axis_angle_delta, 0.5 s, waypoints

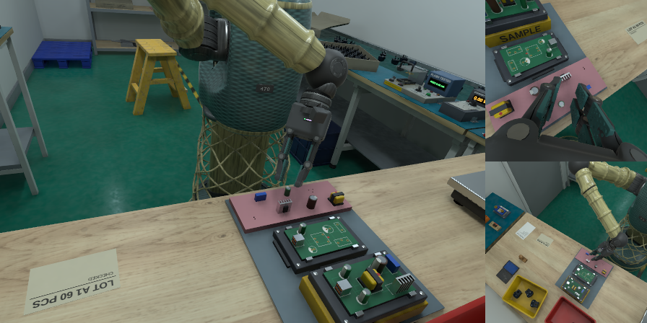R 664 -37 81, 47 -30 -83, -53 -85 1, 29. Camera 1141 -246 441, -81 17 -56, 14 98 11

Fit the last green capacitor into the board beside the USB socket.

position: 0.0 0.0 -2.2; rotation: 0.19 0.98 0.00 0.1
